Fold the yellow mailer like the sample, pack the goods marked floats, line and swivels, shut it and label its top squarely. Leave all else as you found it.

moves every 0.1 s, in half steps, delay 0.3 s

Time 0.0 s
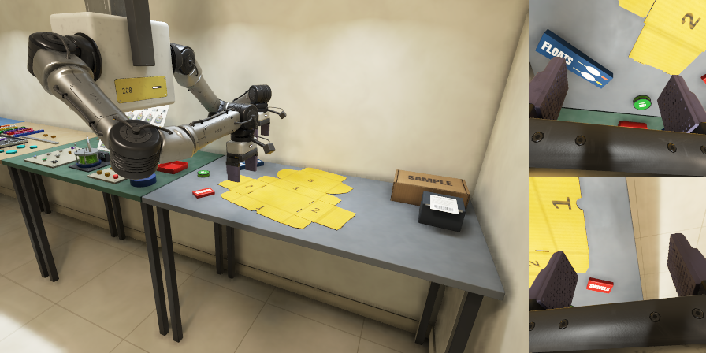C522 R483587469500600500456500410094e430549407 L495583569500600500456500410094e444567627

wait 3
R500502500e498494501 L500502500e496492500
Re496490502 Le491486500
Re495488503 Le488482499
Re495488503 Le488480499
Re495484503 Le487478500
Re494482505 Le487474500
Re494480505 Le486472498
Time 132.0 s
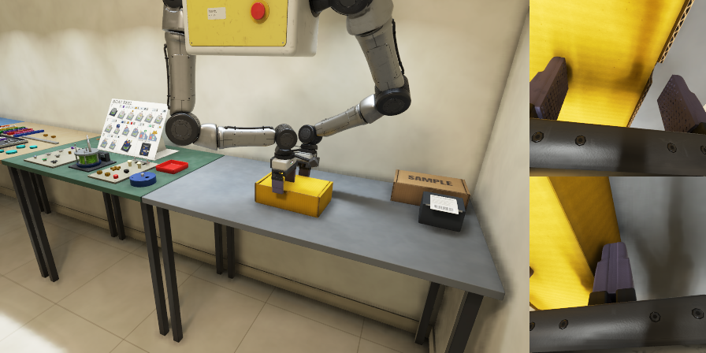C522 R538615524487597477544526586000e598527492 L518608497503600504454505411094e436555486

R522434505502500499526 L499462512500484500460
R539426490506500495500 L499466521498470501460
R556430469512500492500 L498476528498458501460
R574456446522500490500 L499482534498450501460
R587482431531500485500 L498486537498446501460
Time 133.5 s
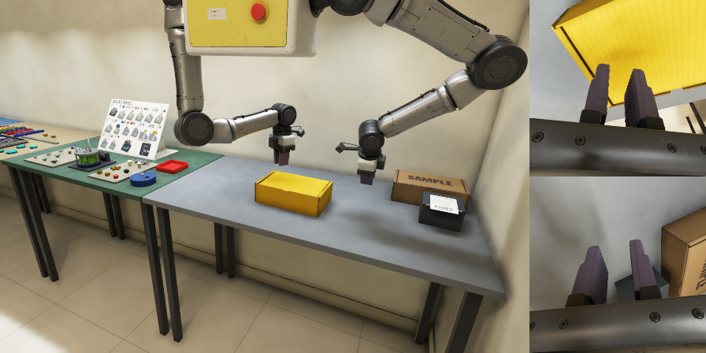C522 R590597485520590539542456580026e632502437 L516594518501600500555500416020e446553474

R595500416539500479500 L500500500500500500500
R595500416540498481500
R589498422538498482500
R580496430534500483500
R556498451525500488500
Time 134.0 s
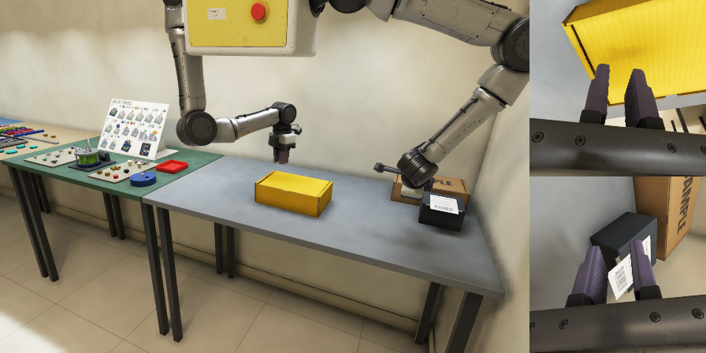C522 R617597461535565567530424558026e632493417 L516593520500600500561500421020e449553473

R532500469516500492500
R514500487
R505500497
hold
hold
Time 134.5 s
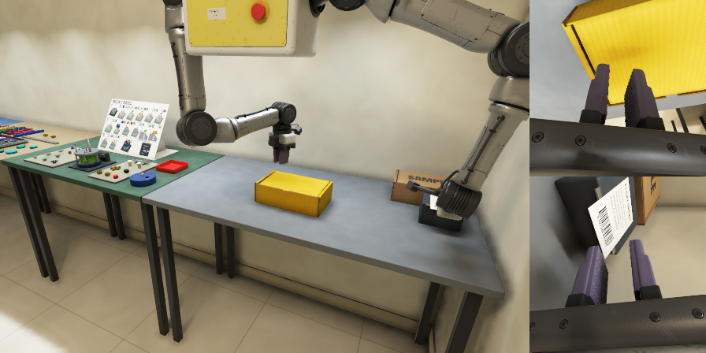C522 R632597446541543581519410538026e629496414 L516593520500600500561500421020e449553473

hold
hold
R500506504507502497500e496520511
R501516506516502492500
R501528511529502486500
R503536512537502480500
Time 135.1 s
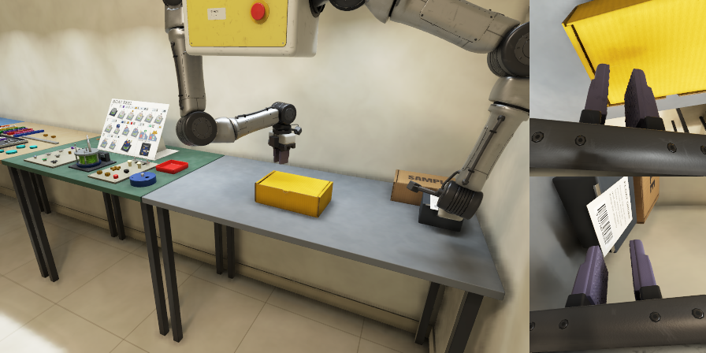C522 R633597446541543581519410538026e629497414 L516593520500600500561500421020e449553473

R503538516539502479500
R503534521535504481500
R507524523525504488500
R512514525513502494500
R518506527
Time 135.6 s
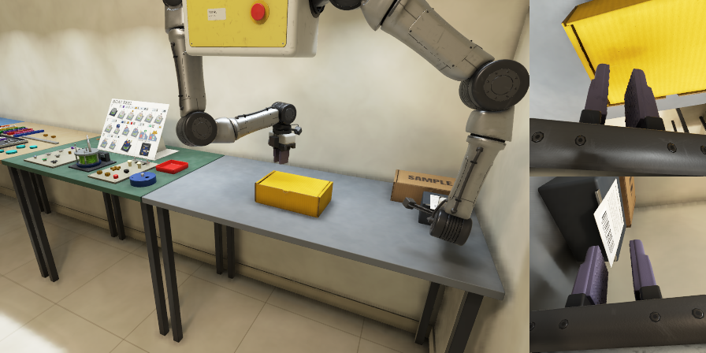C522 R634604449546514588506401512026e619517419 L516593520500600500561500421020e449553473

R518502527
R512502521
R506502513500500500474
R503502505
hold
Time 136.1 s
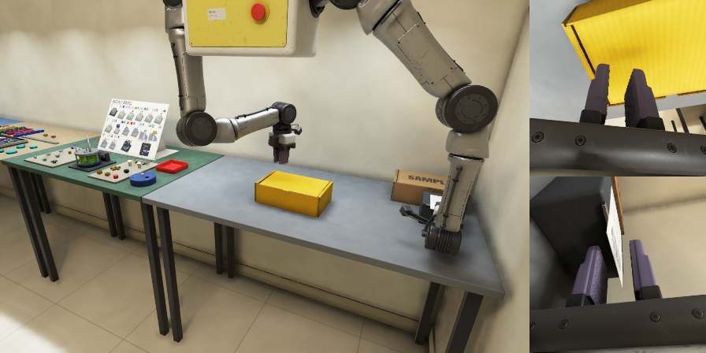C522 R637608456548500588500400500026e612526423 L516593520500600500561500421020e449553473

hold
hold
hold
hold
hold
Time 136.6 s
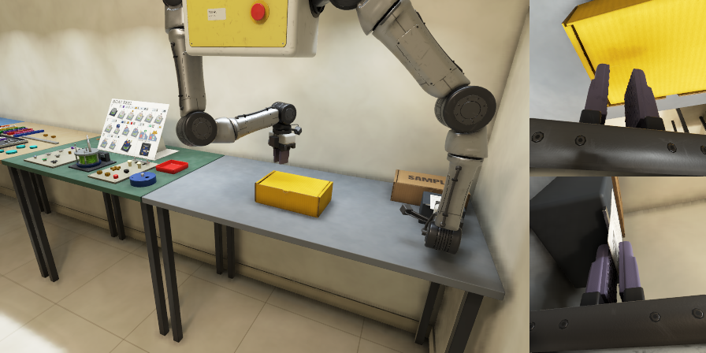C522 R638608458548500588500400500003e612527424 L516593520500600500561500421020e449553473

R500496500
R499492498
R497484495
R496474491
R494456487
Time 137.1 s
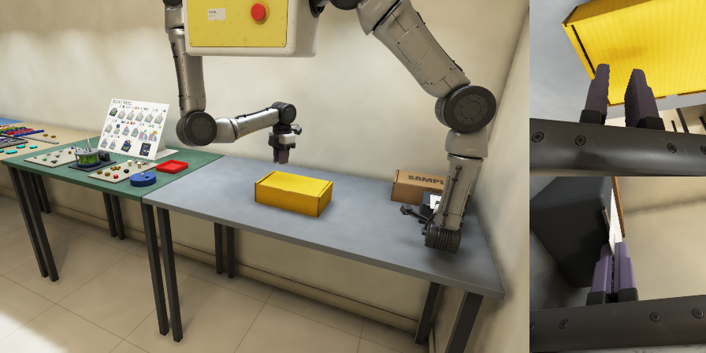C522 R638608458548500588500400500000e613526424 L516593520500600500561500421020e449553473

R492440493e540442487
R478436504500500500500
R456442515498500501500
R425462525496498502500
R403484534495498503500
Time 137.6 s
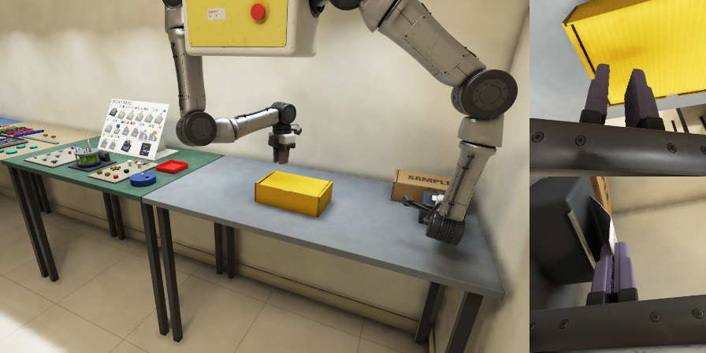C522 R636598456548500588500400500000e620516420 L516593520500600500561500421020e449553473

R390496540495498503500
R389498541495498503500e489526514
R392498539495498503500e485532519
R392496539495500503500e480538519
R389498538495500504500e474542519
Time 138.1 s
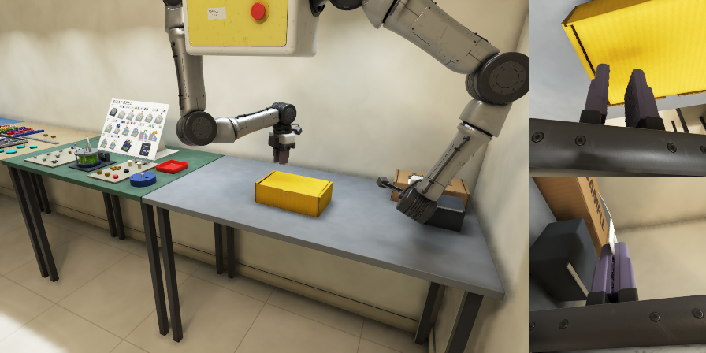C522 R616589463548505588502400505000e623511419 L516593520500600500561500421020e449552473

R390498540494498505500e469546519
R390498540493498503500e464548522
R390498540495498503500e459552524
R389496538495498503500e452554525
R392496539493500503500e446554526
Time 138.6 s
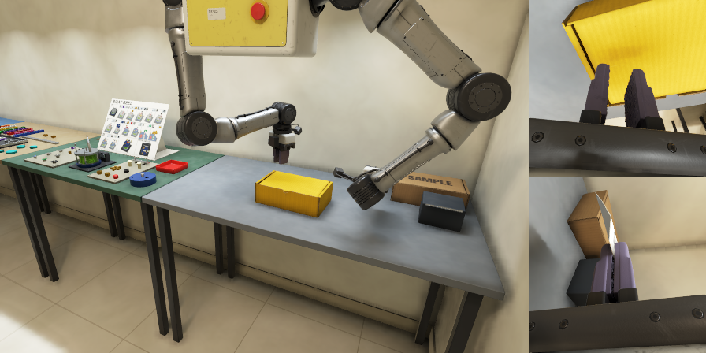C522 R586588474547512587506401510000e617521424 L516593520500600500561500421020e449553473

R392496539493500503500e441556529
R390498540495498504500e432554515
R389498538495498504500e423552506
R393502536493498503500
R403512538
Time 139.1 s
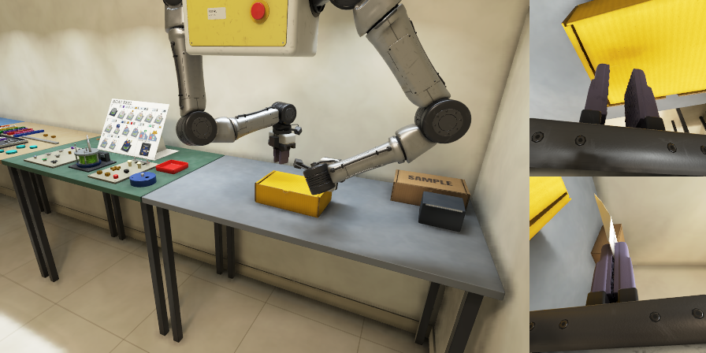C522 R556587485546519587508402517000e603536431 L516593520500600500561500421020e449552473

R415522536496500502500
R439526525
R463524516
R486514507
hold
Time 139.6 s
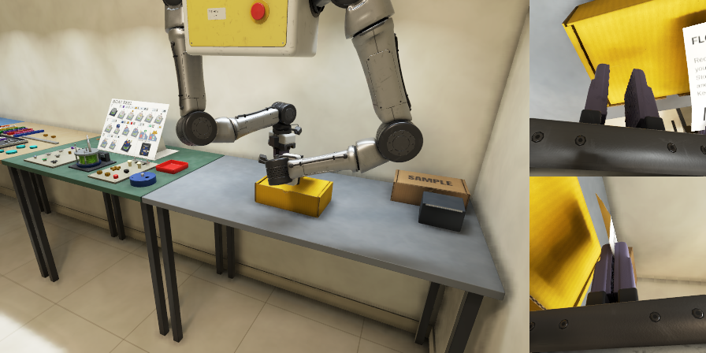C522 R529590496545524586511403521000e582549436 L516593520500600500561500421020e449552473

hold
R499504498 L507502497
R499510498e497502508 L519506493
R499516498 L537510489
R497522499500502500500 L548514485e525504524
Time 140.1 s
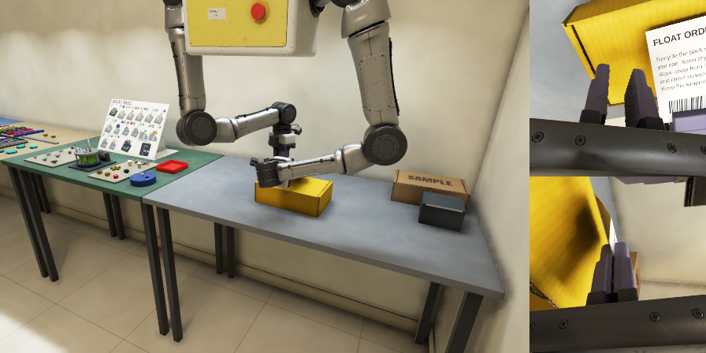C522 R524593498545524586511403522000e576551438 L516593520500600500561500421020e449552473

R494528496 L555516485e522506536
R492530497500502500500 L550522485e522506541
R494530496500502500500 L542530486e519502531
R496526497 L529536491e510502526
R496518497500502500500 L513532496e501504524
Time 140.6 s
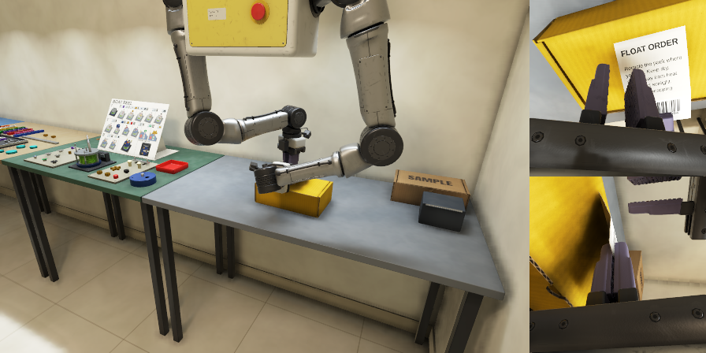C522 R523598497546524586511403521000e574552439 L526596516500600500561501421020e454553477

R497512499 L502526499e494504520
L498524501e495502513
L500524500
L502518499
R500500500498500501512 L500512500
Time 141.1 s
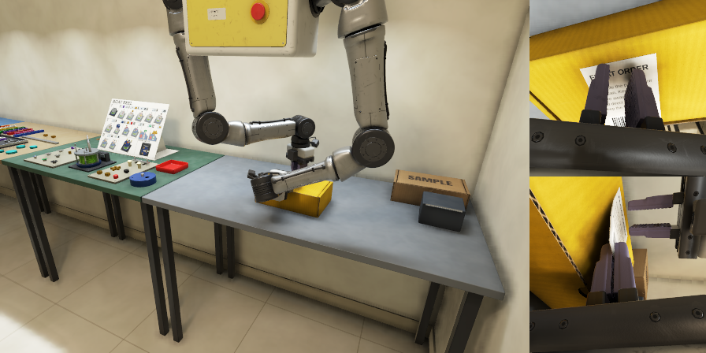C522 R522604497547524585511403521000e569553439 L533604514500600501561501421020e456554485

hold
R500500500500500500500 L500512500
hold
hold
hold
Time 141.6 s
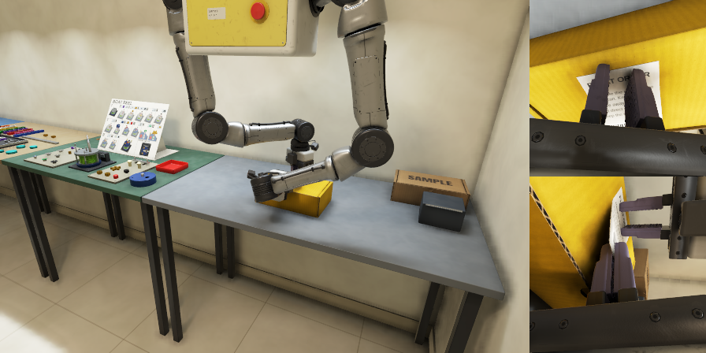C522 R522604497547525585512403522000e569553439 L533607514500600500561500421019e456554485

R499500498
R497498493
R494496487
R490494478
R488490470
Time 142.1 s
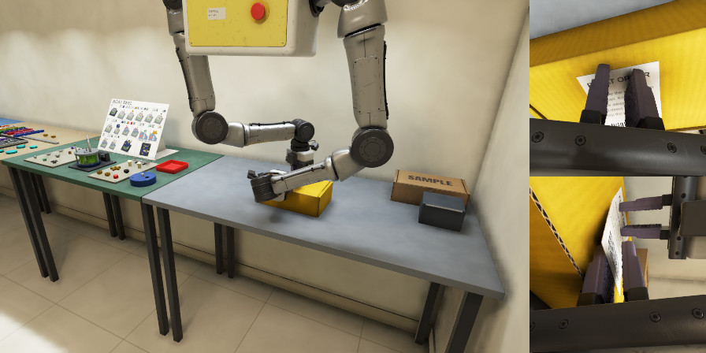C522 R522604497548524585511403521012e569553439 L533607514500600501561500421019e456554485

R486484458
R492478446500500500540e500494449 L499510498
R503472437498500501540e511486430 L499500498
R519466433496500502540e526476425 L497490495
R546468442493498503540e552468437 L489484477
